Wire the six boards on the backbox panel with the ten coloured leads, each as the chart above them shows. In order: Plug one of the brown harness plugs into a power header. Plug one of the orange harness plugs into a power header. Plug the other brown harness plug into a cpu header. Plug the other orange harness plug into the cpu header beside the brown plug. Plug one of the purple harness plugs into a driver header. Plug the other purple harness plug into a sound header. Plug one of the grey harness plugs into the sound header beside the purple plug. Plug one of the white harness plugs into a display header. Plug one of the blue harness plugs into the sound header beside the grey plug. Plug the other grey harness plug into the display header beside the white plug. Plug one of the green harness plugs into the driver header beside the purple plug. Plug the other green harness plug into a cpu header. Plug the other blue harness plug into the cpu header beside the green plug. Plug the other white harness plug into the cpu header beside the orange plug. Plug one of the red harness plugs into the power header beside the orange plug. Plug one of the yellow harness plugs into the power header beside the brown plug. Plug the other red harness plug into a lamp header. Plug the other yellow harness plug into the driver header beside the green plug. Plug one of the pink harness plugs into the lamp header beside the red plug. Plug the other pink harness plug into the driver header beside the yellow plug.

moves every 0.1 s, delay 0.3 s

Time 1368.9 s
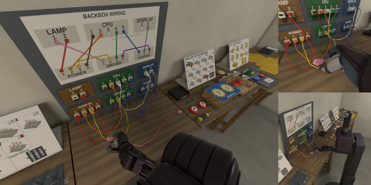C543 R461650326432570523531499595007t514527605i513554605m505538553r491536547l482535543e544626264 E453543

R496499538499519499500t502519493i503481493e463505516
R496498538499519499500t502521492i504479492e458504511
R495498538500519498500t501523490i504477490e455502511
R495499538500519498500t501524490i504476489e455498516
R495499538499519499500t502524490i501475488e458493522
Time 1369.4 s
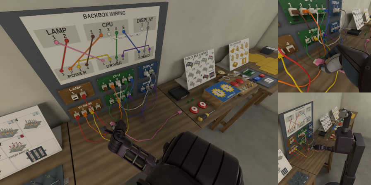C543 R459649350447572546566500576007t515527604i515554606m505538552r491536547l482536542e525630274 E453543

R496498538499519499500t504523490e458490522
R496499536500517499500e456487519
R493501531500513499500
R491502527500509499500t501525489i503476489
R491503523500505500500
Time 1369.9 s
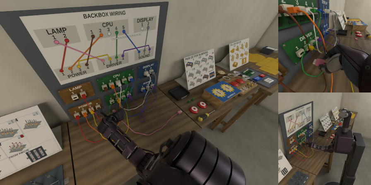C543 R458649371467573559587499550007t515527604i515553605m505538552r491536547l482536542e502626284 E453543

R490504518
R492503512
R495501507t501522492i504479492
Rt500520493i503481493
R499499500t500512496i502488496
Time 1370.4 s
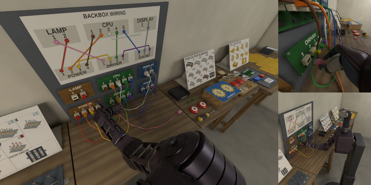C543 R454651381471573561590499544006t514527604i513553605m505538552r491536547l482536542e492619294 E453543

Rt500512496i500488496
hold
hold
hold
hold
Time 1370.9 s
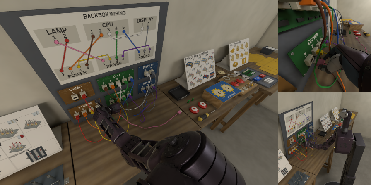C543 R453651382471573561590499544007t513526604i513554605m505538552r491536547l482536542e491618295 E453543

R500499498
R500498498
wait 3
R498498501501502500500
R496497503502504500500
R496498503
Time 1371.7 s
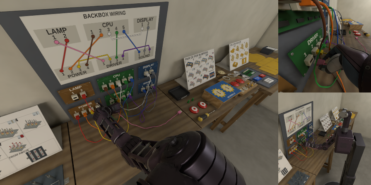C543 R453651382471573561590499544007t513526604i513554605m505538552r491536547l482536542e491618295 E453543

R497499503
R499499502
R499499501
R499500501501500501500
R499500501502500502500
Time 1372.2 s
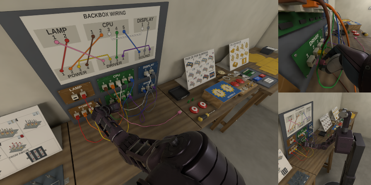C543 R452650384473572563591498541007t513526604i513554605m505538552r491536547l482536542e489616297 E453543

R499499501499500501500
R498498502496500499500t502515495i503485495
R498499502498500499500t502518494i503482494
R498500501501500501500t503520493i503480493
Rt504522492i504478491
